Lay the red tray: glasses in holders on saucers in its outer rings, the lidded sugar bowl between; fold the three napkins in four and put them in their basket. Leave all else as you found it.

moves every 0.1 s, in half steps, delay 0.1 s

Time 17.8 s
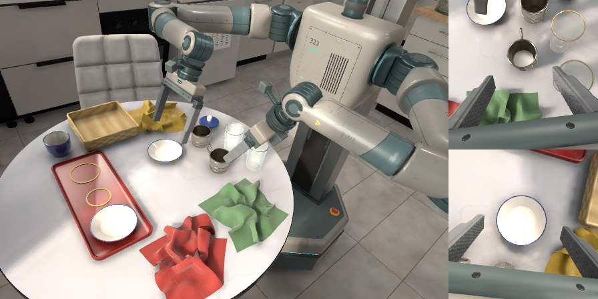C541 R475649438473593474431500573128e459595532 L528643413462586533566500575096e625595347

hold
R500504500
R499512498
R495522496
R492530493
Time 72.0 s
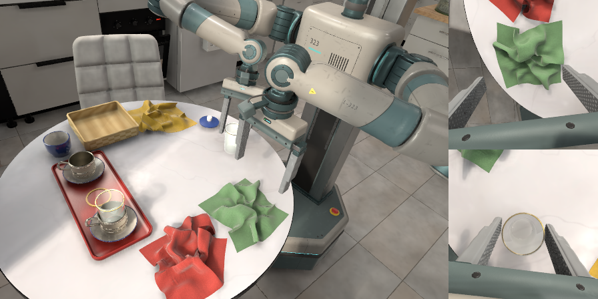C541 R526654444490596473407500536071e465572509 L537628377499600500431499572128e616577350

hold
R501498502500500500497
hold
R503498501501500502497
hold
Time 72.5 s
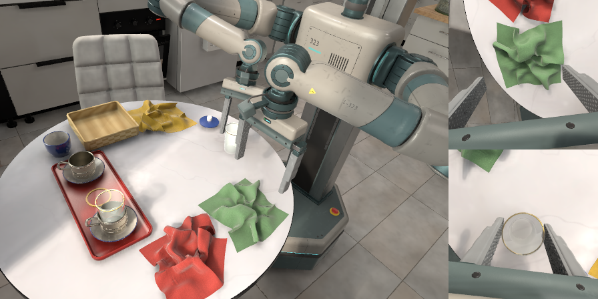C541 R526654444490596473407500536065e465572509 L537628377499600500431499572128e616577350

hold
hold
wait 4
R499500503
hold
hold
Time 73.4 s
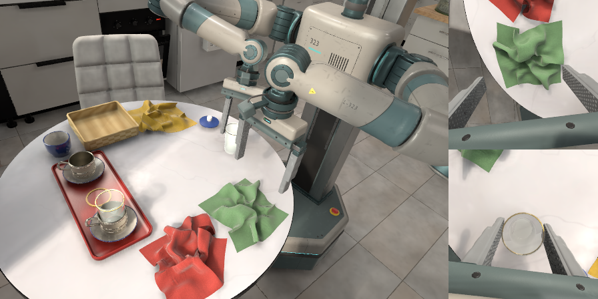C541 R526654444489596473407500536063e465571509 L537628377499600500431499572128e616577350

hold
R497486499
R492472498
R487450493e501460522
R482436492e502456529
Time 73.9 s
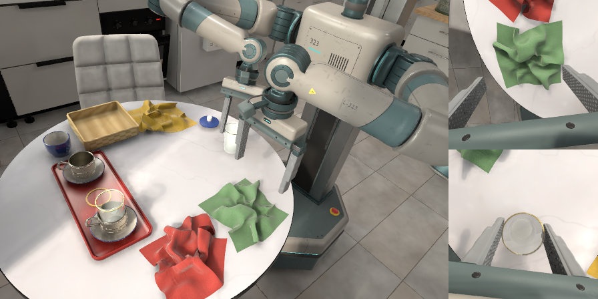C541 R526653444489596473407500536063e465570510 L537628377500600500431499572128e616577350

R470428487498504501500e501452538
R456432483500506500500
R437446483500510500500
R422460480500512500500
R412472479498516501500
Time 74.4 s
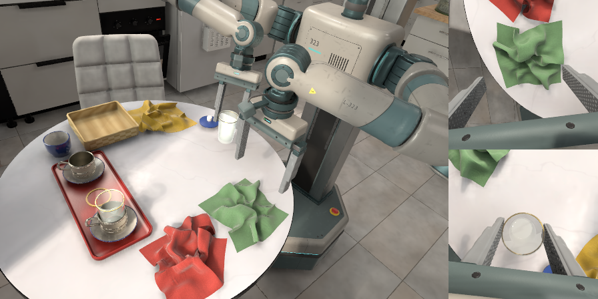C541 R518640441489596474408500539063e466562517 L537628377499600500431499572128e616577350

R407478477498516501500
R405480478500518500500e494504531
R403480479500518500500e498500524
R405480478498518501500
R405480478498518501500
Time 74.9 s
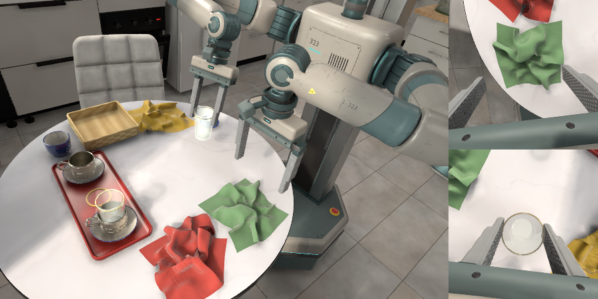C541 R499635436486596475413500550063e464562525 L537628377499600500431499572128e616577350

R404480476499518503500
R404480476501518502500
R404482476501518502500
R405484474498518501500
R405488471498516501500e501502486
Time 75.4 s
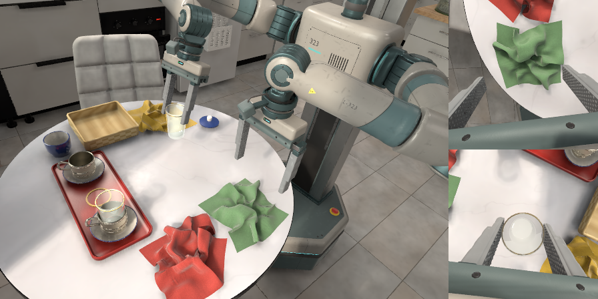C541 R478632431483596477420500560063e464563527 L537628377499600500431499572128e616577350

R408490467498516501500
R407492465499516503500
R409494464499516503500
R409494464499516503500
R409494464498514501500
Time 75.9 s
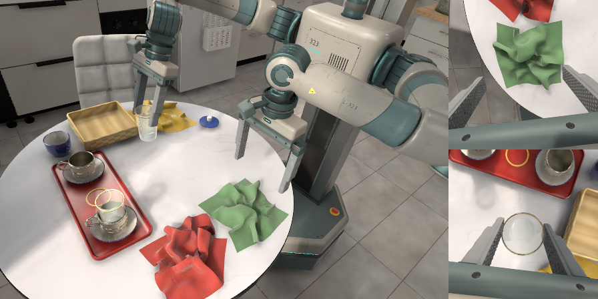C541 R458630424480596479428500569063e464564523 L537628377499600500431499572128e616577350

R409494464498514501500
R408494463499514503500
R408494463499516503500
R408496463501516502500
R409498464501516502500
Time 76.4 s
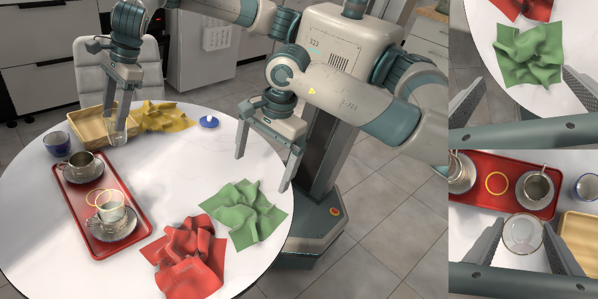C541 R439630415478596481436500577063e465566513 L537628377499600500431500572128e616577350

R413500464499514503500
R425508469499512503500
R440518472498510501500
R458524478
R472526484
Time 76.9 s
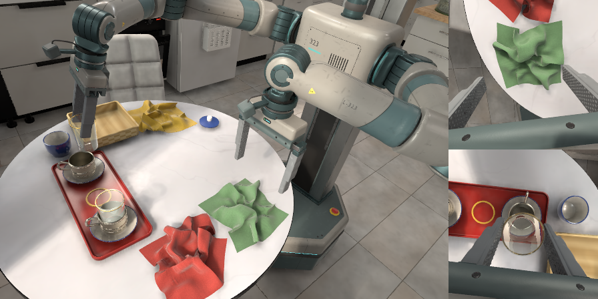C541 R421631408477596484444500583063e469570498 L537628377499600500431500572128e616577350

R486518492499502503500
hold
hold
hold
hold
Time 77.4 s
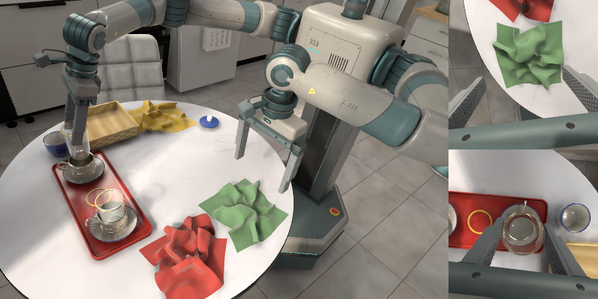C541 R418635406476596484445500584063e470573494 L537628377499600500431499572128e616577350

R503500501
R502504499
R503508498
R503510498
R504510500
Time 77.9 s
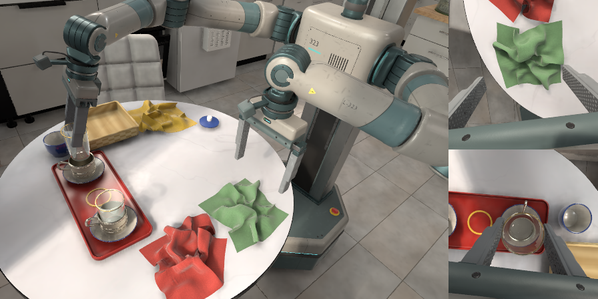C541 R418637405476596484445500584063e471574493 L537628377499600500431499572128e616577350

R504510500
R504510500
R503512501
R503512501
R501512502
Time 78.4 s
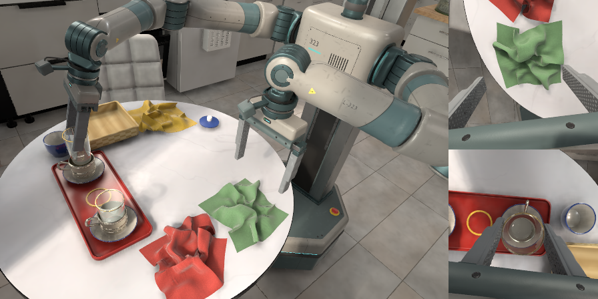C541 R418640405476596484445500584063e470575493 L537628377499600500431499572128e616577350

R501512502
R502512503
R504512502
R504512502
R503512501
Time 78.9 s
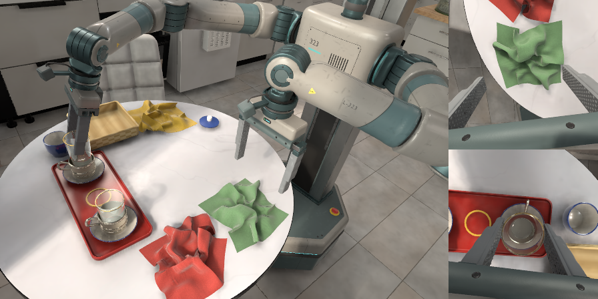C541 R418643405476596484445500584063e470577493 L537628377499600500431499572128e616577350

R501512502
R501510502
R501510502
R502510503
R504512502
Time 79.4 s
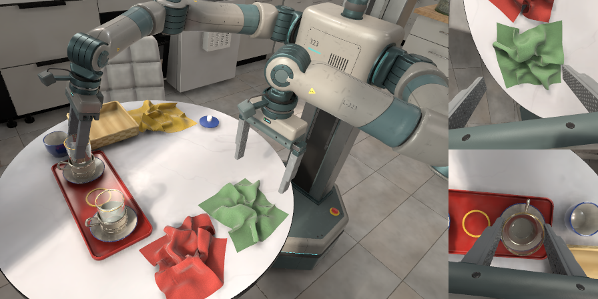C541 R418646405476596484445500584063e470579493 L537628377499600500431499572128e616577350

R503512501
R503512501
R501512502
R501512502
R502512503
